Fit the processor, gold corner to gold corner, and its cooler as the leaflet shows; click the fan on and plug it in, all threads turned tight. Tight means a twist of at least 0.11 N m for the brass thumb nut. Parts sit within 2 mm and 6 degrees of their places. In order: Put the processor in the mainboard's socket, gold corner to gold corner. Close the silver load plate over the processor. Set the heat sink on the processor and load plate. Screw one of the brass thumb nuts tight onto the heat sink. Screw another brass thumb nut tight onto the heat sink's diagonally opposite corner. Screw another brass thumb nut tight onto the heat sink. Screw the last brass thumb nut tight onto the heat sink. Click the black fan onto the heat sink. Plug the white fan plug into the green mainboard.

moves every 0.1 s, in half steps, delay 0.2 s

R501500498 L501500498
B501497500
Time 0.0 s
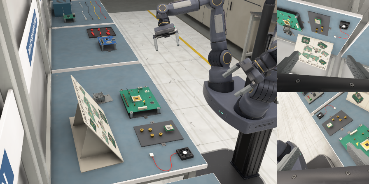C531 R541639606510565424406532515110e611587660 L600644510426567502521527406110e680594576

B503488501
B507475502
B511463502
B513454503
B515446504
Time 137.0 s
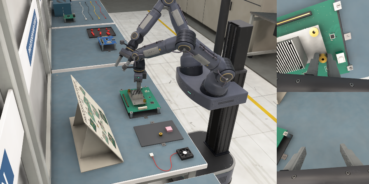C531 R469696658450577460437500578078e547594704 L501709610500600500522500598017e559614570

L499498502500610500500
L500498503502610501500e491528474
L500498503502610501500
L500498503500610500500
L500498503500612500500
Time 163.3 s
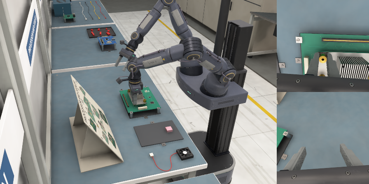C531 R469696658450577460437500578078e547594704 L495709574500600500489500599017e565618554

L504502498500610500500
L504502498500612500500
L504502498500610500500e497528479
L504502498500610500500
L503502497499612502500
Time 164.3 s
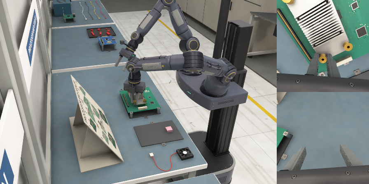C531 R469696658450577460437500578078e547594704 L495709574500600501592500460016e565630543

L503502497500606500500
L503502497500564500500
hold
L503502497500504500500
hold
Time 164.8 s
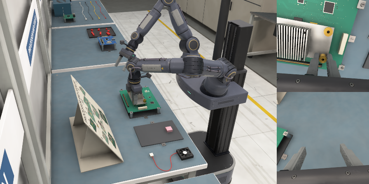C531 R469696658450577460437500578078e547594704 L496709574500600500534500406016e565634540

L503502497500500500510
L503502497500500500507
hold
hold
L502498501499494502500
L502498501499454502500
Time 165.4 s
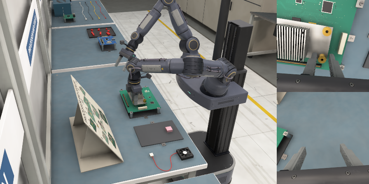C531 R469696658450577460437500578078e547594704 L496709573501600500534500406026e565634540

L502498501500412500500e499490507
L502498501500394500500
L503498500500390500500
L502498501502390501500
L503498500500388500500e499484513
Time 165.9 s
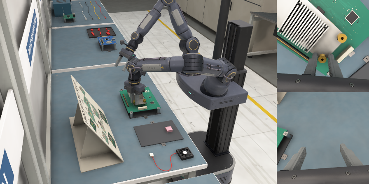C531 R469696658450577460437500578078e547594704 L496709574501600500584499445023e565632542

L502498501500390500500
L502498501500388500500
L503498500500390500500
L503498500500392500500e498486514
L502498501500392500500
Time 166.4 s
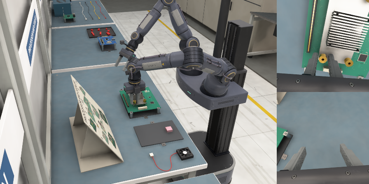C531 R469696658450577460437500578078e547594704 L496709574500600500589500546023e565626546

L500498500500388500500
L502498501500392500500
L503498500500390500500e498486517
L503498500500388500500
L503500500500388500500
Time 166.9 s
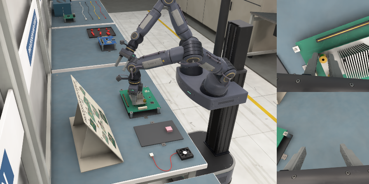C531 R469696658450577460437500578078e547594704 L496709574500600500506500600023e565620551

L502498501500388500500
L502498501502392501500
L503498500500392500500e498488520
L503498500500388500500
L502500501500390500500
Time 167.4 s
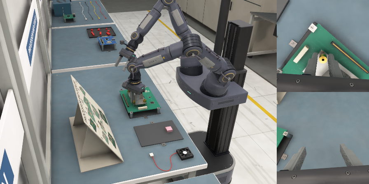C531 R469696658450577460437500578078e547594704 L496709574500600500416500554023e564616557

L502498501500390500500
L501498498500392500500
L501498498500390500500e494492524
L503500500500388500500
L503500500500398500500
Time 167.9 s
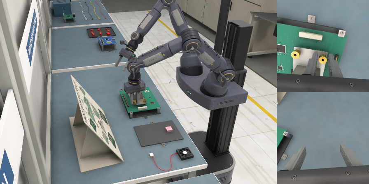C531 R469696658450577460437500578078e547594704 L496709574500600500411500454023e563612565

L502498501499436502500
hold
L503498500500498500500
L503498500500500500476
hold
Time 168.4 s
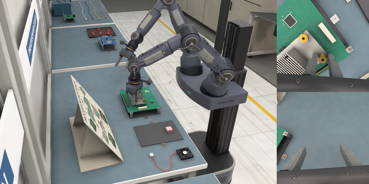C531 R469696658450577460437500578078e547594704 L496709574500600500452500412023e563610571

hold
hold
hold
hold
L501500498500508500500
L501500498500546500500
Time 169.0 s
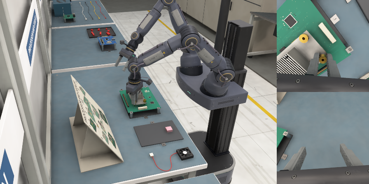C531 R469696658450577460437500578078e547594704 L496709574500600500452500412017e563610571

L501500498500588500500e502514470
L503500500500606500500
L503500500500610500500
L503500500500612500500
L503500500500610500500
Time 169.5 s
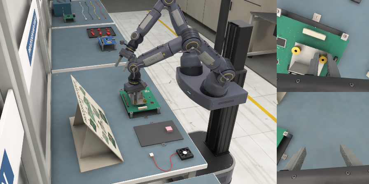C531 R469696658450577460437500578078e547594704 L496709574500600500408500460017e564611566

L503500500500610500500e499520467
L503500500500608500500
L503500500500608500500
L503500500500610500500
L503500500500608500500
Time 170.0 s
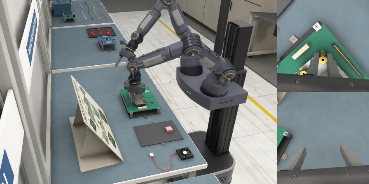C531 R469696658450577460437500578078e547594704 L495709574500600500420500559017e564615558

L503500500500610500500e500522473
L504500498500610500500
L504500498500612500500
L504500498500608500500
L504500498500610500500e499526477
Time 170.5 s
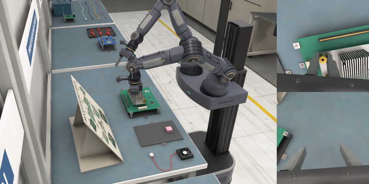C531 R469696658450577460437500578078e547594704 L495709574500600500511500599017e565620551

L504500498500608500500
L504500498500610500500
L504500498500610500500
L503500497500610500500e499526480
L503500497500610500500
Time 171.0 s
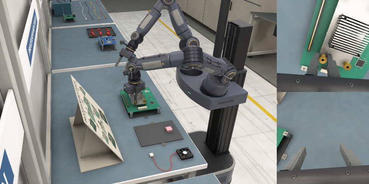C531 R469696658450577460437500578078e547594704 L495709574500600500592500540017e565625546

L503500497500610500500
L503500497500608500500
L503500497500610500500e499526486
L503500497500610500500
L503500497500604500500
